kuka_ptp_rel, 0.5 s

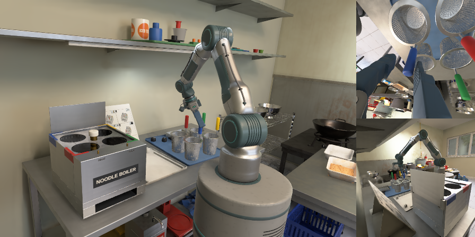R joints 8 32 103 -31 59 127, 519 -177 209, -20 -41 -89, 90 -44 0, 46. Torso joints 197. Base. Camera -539 642 602, 82 -51 -27, -51 -86 6

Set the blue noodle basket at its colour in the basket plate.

PTP_REL {A1 0.23, A2 0.59, A3 0.37, A4 -0.39, A5 -0.92, A6 0.43}
